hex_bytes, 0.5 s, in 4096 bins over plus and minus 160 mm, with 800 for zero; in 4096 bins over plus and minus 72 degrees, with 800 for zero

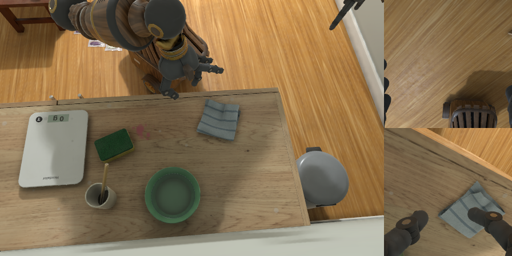R -8 592 354, 15 99 -5, 81 -9 58, 44, tips 0 -32 145, 23 101 131, 0 30 147, -23 102 129. L 581 723 759, 0 100 0, -65 0 -76, 126, tips 0 76 145, 23 -74 147, 0 -74 147, -23 -74 147. Camera 713, 2 93 38, 100 -2 0

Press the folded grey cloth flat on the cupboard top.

7F183F8AF74E7B168EA56800800800800800800800800800800800800800800800800800800000800800800800800800800800800800800800
